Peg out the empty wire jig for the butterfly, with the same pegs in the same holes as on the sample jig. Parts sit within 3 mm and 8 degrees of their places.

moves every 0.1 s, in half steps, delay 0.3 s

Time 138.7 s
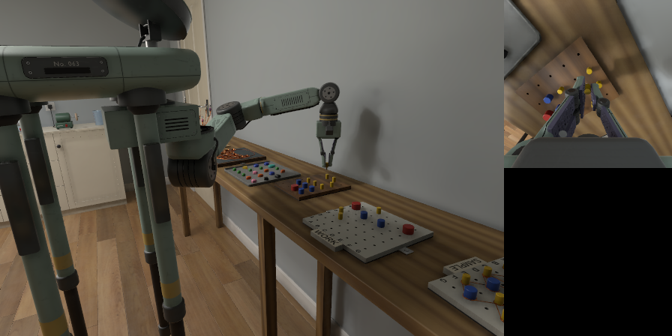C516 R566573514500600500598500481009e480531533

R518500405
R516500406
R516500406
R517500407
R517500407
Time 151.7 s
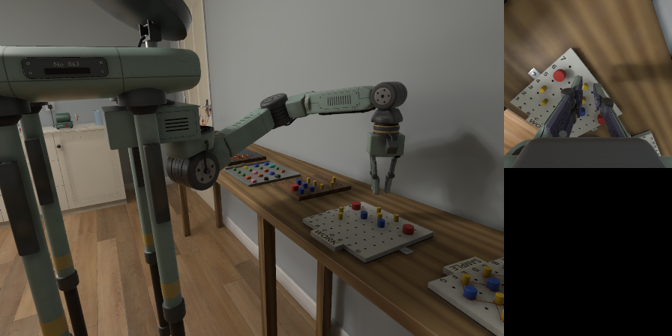C516 R586573449500600499598500481019e518525508

R477500601
R476500603
R477502601
R478504600
R478508597
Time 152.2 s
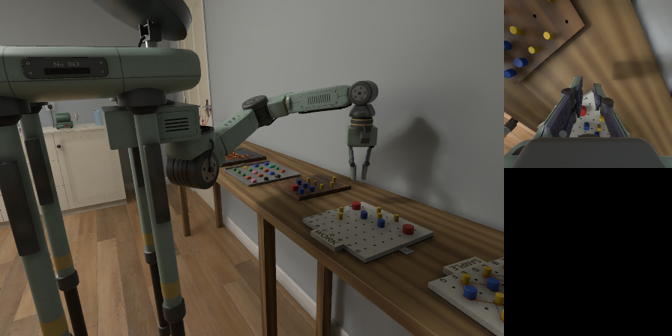C516 R579573477500600500598500481018e502527522

R479514588
R482520573
R488526551
R495532528
R495528514
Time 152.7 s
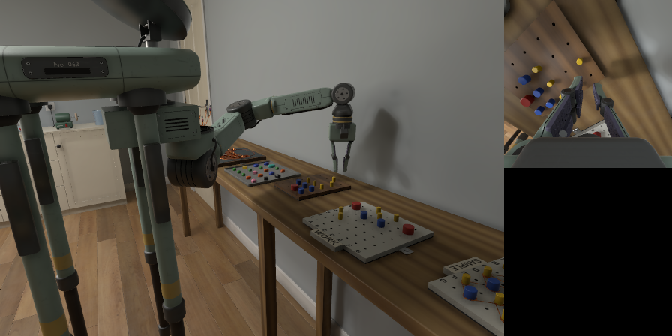C516 R573575504500600499598500481018e488530530

hold
R500502500
hold
hold
R501510498
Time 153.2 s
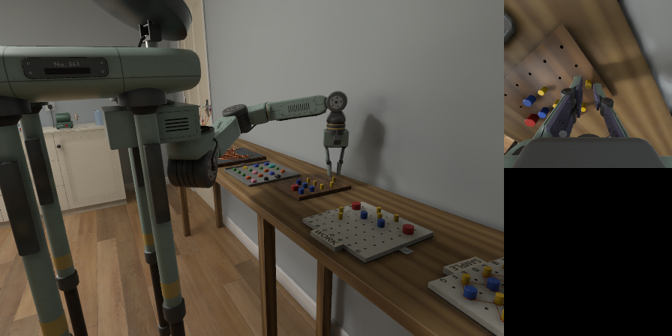C516 R571581512500600500598500481018e484534532

R501522498
R503526500
R502520501
R500512500
hold
hold
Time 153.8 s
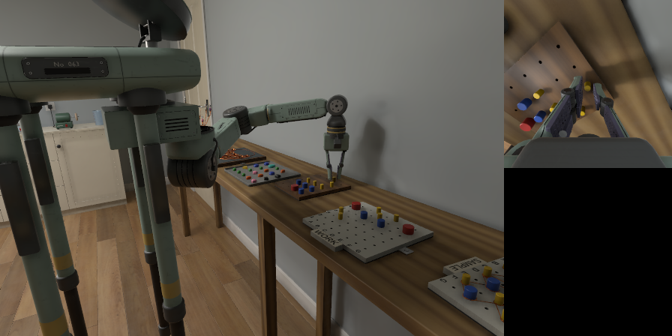C516 R571585512500600500598500481019e485536532

R500498500500498500482
hold
R500500500500500500500
hold
hold
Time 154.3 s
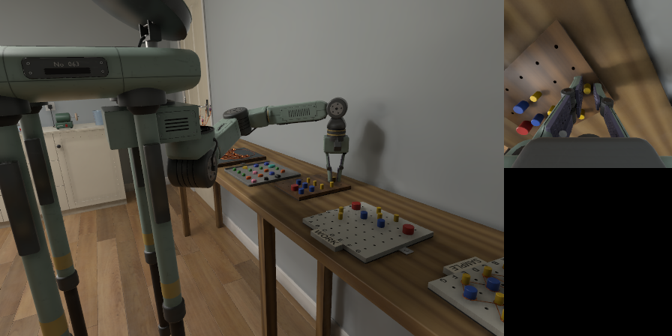C516 R571586512500600500598500481018e484536533

hold
hold
hold
R500486500
R500472500
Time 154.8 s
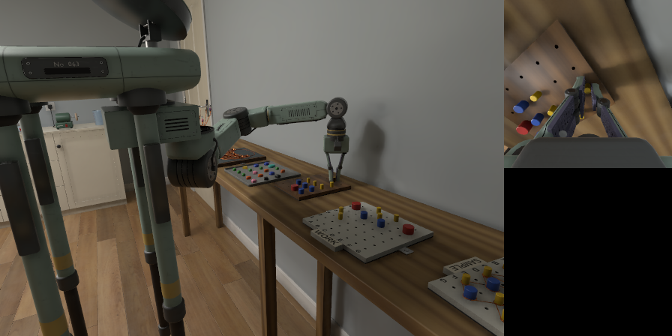C516 R571586512500600500598500482010e484536533

R499462494
R500460486
R503464468
R504468446
R505478425
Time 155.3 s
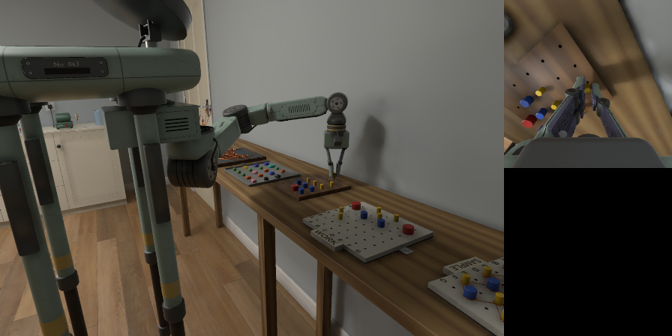C516 R571582511500600500598500482009e485534532

R507484411
R505490403
R506494399
R506496399
R506500399
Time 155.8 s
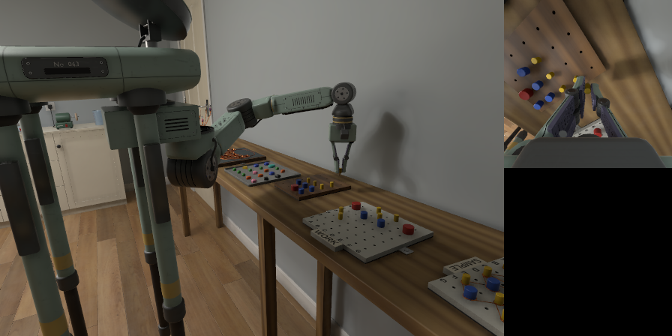C516 R572573495500600500598500482009e490528528

R506500399
R506500401
R506500399
R506500399
R506500401
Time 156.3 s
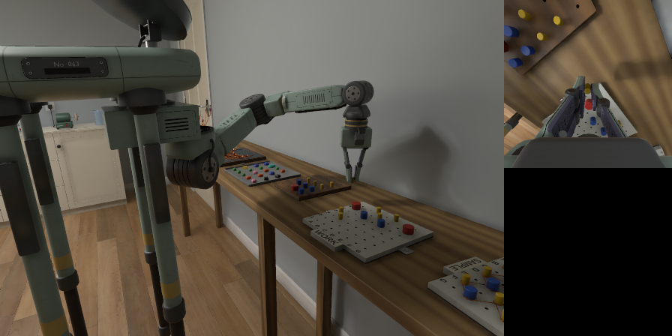C516 R574572470499600500598501482009e503525520

R507500400
R506502401
R506504399
R506506401
R506510406
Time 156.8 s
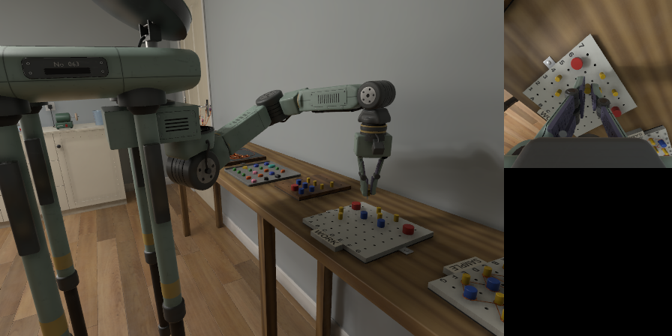C516 R576572439499600500598501482009e518522507

R505516420
R503524441
R502528462498502499500
R501532478
R501520491
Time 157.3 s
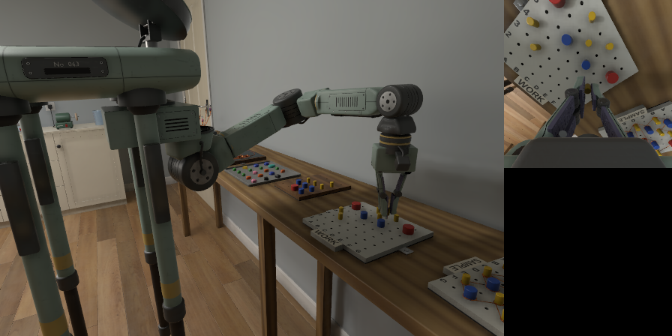C516 R578575413499600500598501482009e530521489

R500506497
hold
hold
R500508500
R500514500
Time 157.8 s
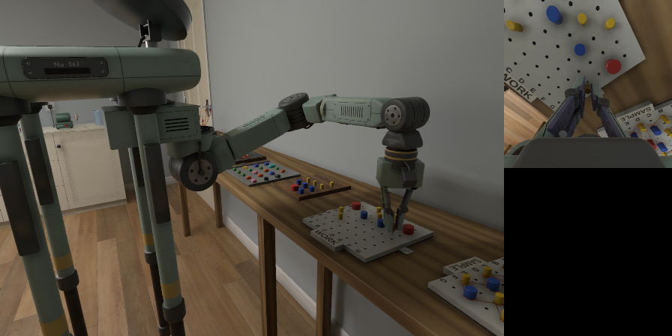C516 R578581407500600500598500481009e533524485

R500518500
R500516500
R500516500
R500516500
hold
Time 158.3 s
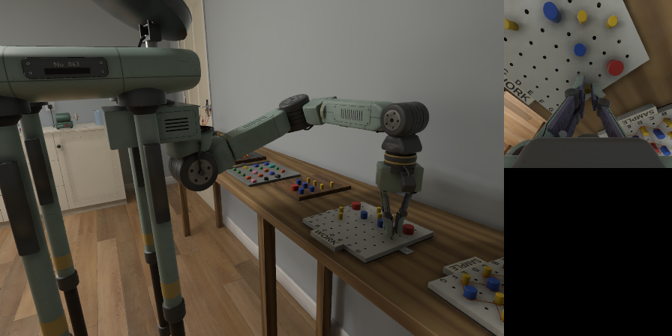C516 R578583407500600500598500481009e533525486

R500502500
hold
hold
R500500500500500500510
R500500500500500500508
hold
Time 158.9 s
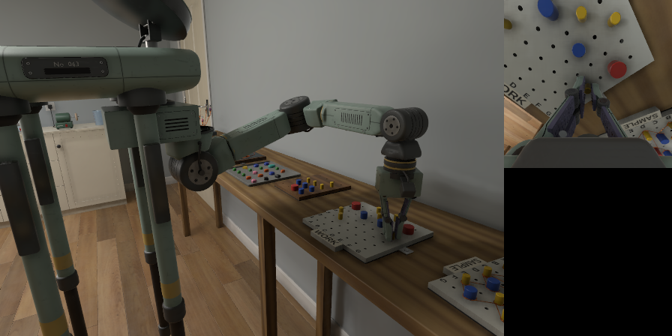C516 R578586407500600500598500481009e534526486

hold
R500494500
R500480500
R500466503
R500460507
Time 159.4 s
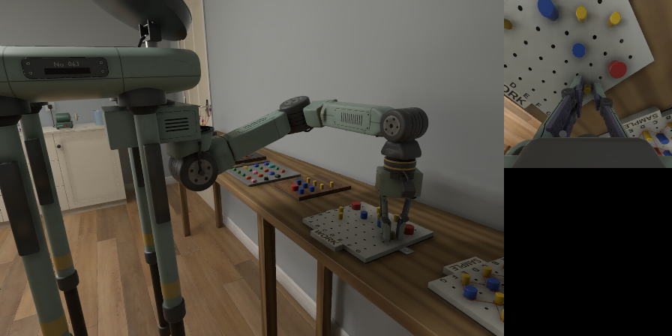C516 R578586407500600500598500481018e534526486

R498462523500498500503
R494466543
R492474563500500500500
R491482582
R487488594
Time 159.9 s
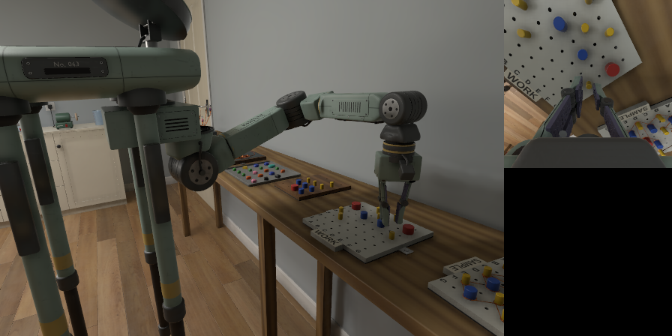C516 R578577411500600500598500482020e532523487

R486492598
R487496601
R488498600e443500560
R488500597
R488500597
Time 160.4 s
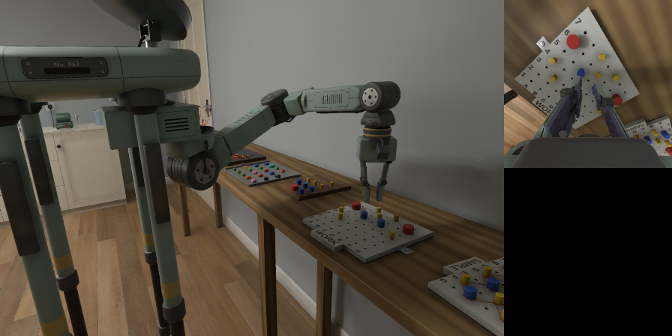C516 R575573432500600499598500481021e520522503

R486500598
R486500598
R488502597
R488502597
R488504597
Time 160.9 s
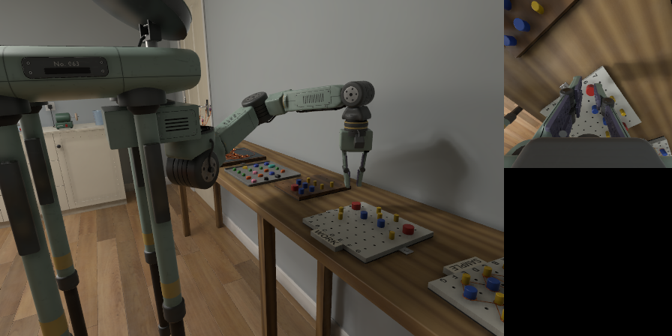C516 R571572462500600499598500481021e504524519

R489508595
R490514583
R490520569
R494526547
R496532529
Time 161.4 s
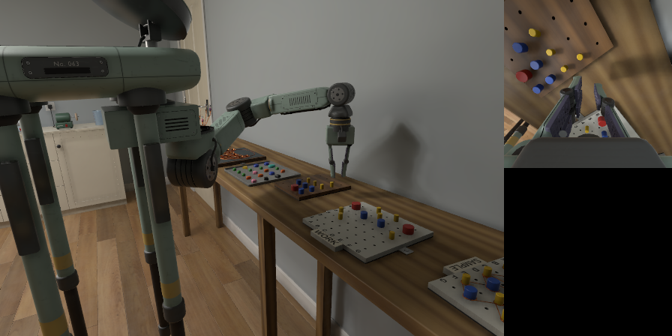C516 R567574489500600499598500481021e489528529

R498528513
R499514504
hold
hold
R500510500
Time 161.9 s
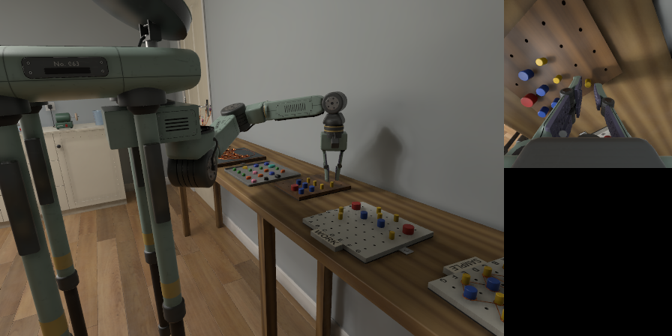C516 R566581498500600499598500481021e483533532

R501522498
R501524498
R501520498
R500512500
hold
hold
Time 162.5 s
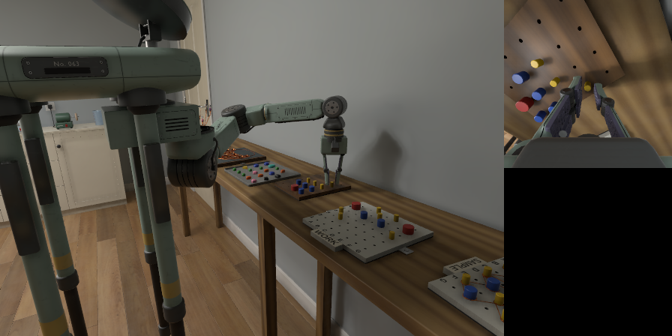C516 R566585498500600500598500481021e483534533

R500500500500498500479
hold
hold
hold
hold
